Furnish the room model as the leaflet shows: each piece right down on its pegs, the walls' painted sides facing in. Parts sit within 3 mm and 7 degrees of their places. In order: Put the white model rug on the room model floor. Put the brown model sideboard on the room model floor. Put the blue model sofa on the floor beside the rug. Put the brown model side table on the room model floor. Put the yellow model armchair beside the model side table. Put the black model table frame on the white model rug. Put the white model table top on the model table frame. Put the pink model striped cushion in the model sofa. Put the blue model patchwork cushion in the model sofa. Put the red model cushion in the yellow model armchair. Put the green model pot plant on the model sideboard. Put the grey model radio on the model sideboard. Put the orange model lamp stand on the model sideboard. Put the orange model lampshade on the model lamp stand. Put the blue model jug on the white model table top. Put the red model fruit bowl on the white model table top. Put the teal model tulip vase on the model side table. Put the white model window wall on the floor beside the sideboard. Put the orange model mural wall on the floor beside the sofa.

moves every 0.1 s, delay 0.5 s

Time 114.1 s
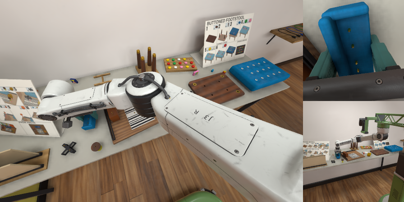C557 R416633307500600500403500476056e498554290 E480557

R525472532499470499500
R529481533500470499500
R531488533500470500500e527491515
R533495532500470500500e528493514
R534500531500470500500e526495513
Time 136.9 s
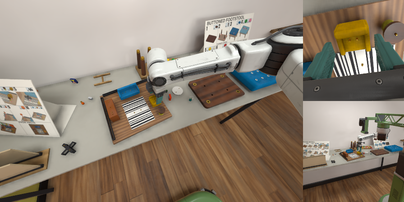C557 R505619333500600500545500411069e585538311 E480557

R484498489499497502500
R473496482499495502500
R464495476499494503500
R457493473498494503500
R454493472498494503500e466502507
R452494472498493503500e464502506
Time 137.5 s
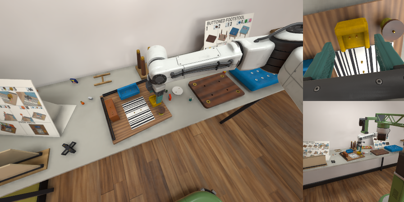C557 R504617332499600500545500411069e585536311 E480557

R452494472497493504500e463504504
R453495472497493504500e463506502
R453496473497493504500e461504501
R452499473497492504500
R452500473497492504500
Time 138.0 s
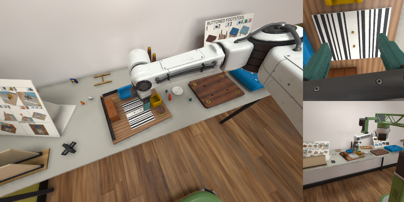C557 R485614319495600497554500416081e572538314 E480557

R452502473497491504500
R453505473497491504500e457509491
R453507472496492504500e458508489
R454509472496492504500e457510486
R454511472496491504500e457512483
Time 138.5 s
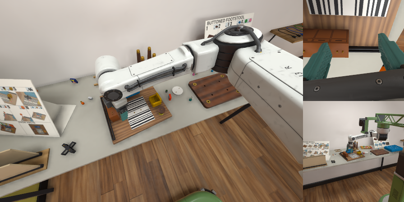C557 R459612305489599490565500424081e550540315 E480557

R455512473496491504500e458510481
R455514473496492503500
R456515473497493503500
R458515473497493503500
R462514477497494503500
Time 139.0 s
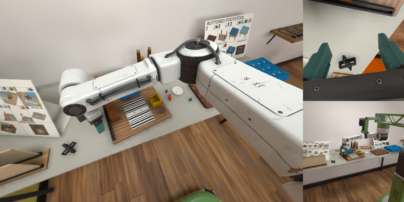C557 R434616290485597481577499436081e527545310 E480557

R472510483498496502500e472503477
R483506490
R491502496
R496501497
hold
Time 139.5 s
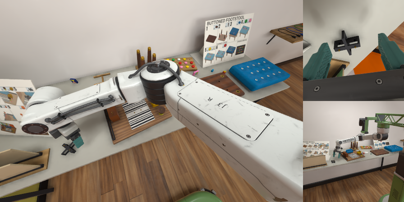C557 R410623275484595472585499448081e504552296 E480557

hold
hold
R501504500499499501500
R502510500
R502516500
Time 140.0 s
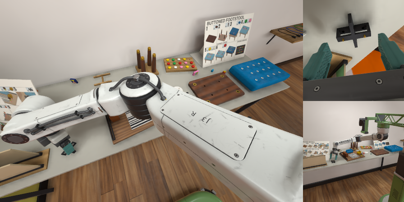C557 R401627270483594470587500451081e495553288 E480557

R501518500
R500515499
R500510500
hold
hold
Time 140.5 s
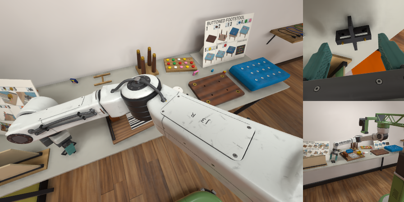C557 R401630270483593469588500452081e496554288 E480557

hold
R500500500500500500476
hold
hold
hold
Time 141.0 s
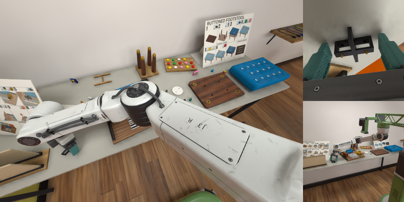C557 R402636269483593469588500452081e495558286 E480557

hold
hold
hold
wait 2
R500499500500500500490
hold
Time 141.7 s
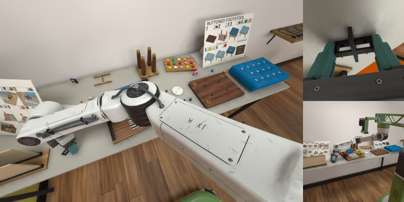C557 R402636270483593469588500452064e495558286 E480557

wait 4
R503494501500499500500
R507488503500497500500
R520486508500494500500e517492519
R533486512500492500500e528492527
R542486516500490500500e537493530
R546486516499488500500e538494528
R547486516499487499500
R547486516500487499500
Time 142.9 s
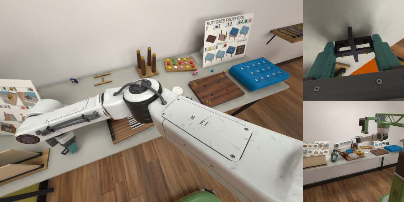C557 R404632270483593468589500455063e496557287 E480557

R547487516500486499500
R548487516499486499500e537490517
R548488517499485500500e536487516
R548489518500484500500
R547492519500483499500
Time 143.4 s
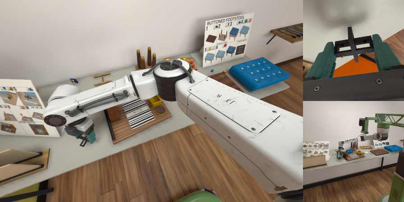C557 R426625279490593466596501473063e515553302 E480557

R546494521500483499500
R545498525500483499500e530492506
R543501529500483500500e527491505
R537505533500483500500
R532510536500485499500
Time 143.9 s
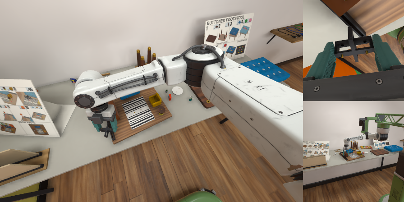C557 R452619288499593464600501501063e535549311 E480557

R524512538500487499500
R516512537500489500500
R509509528500493500500
R504506517501496500500
R501503508501498500500
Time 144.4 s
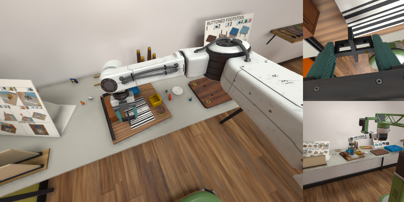C557 R474620303511593466595501531063e550546314 E480557

R500501504
hold
R500500500
Re499496501
hold
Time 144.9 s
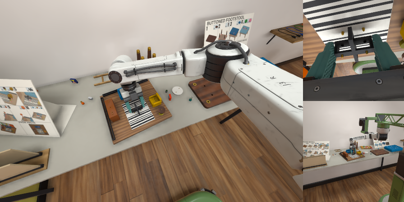C557 R480625318516593468589500545063e551547314 E480557

hold
R500502500
R500505500
R499506499
R499506499
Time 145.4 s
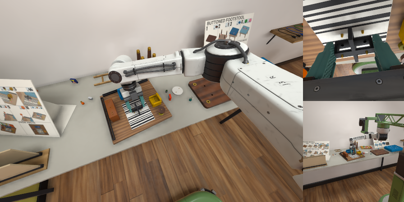C557 R480625319516593468589500545063e550547314 E480557

R500506500
R501506500
R500505500
R500504500
R500503500
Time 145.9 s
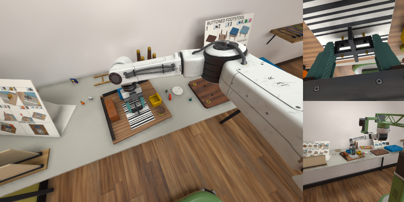C557 R480627318516593468589500545063e550548313 E480557

hold
hold
R500500500501500501510
hold
R500500500500500500500
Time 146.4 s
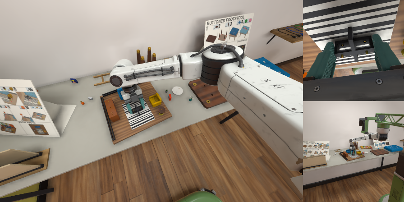C557 R480630318516593468589500545063e549549313 E480557

hold
hold
hold
R500498500
R500491500
R500484500
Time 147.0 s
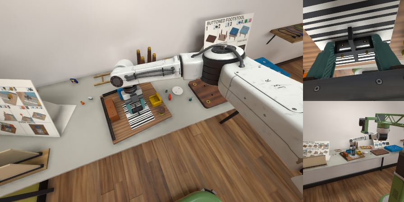C557 R480630319515594468589500545066e550550313 E480557

R500481500
R500483499
R501490499
R501496500
hold
hold
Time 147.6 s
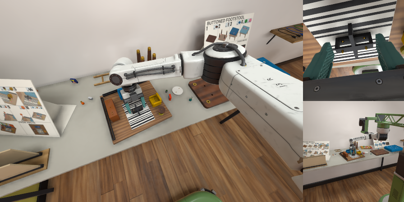C557 R480627319515594468589500545073e550548313 E480557

R506495502500500500515e504492502
R513489505501500500500e515489502
R524483511503501501500e528488502
R533479517503502502500e538486501
R540479524504502502500e542485499
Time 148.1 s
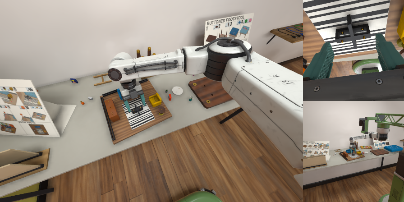C557 R480622318515594468589500545073e551546314 E480557

R542482528505502502500e541485497
R542488530506502503500e541490494
R543493532507503503500e540491492
R543500532507503503500
R543505531507503502500
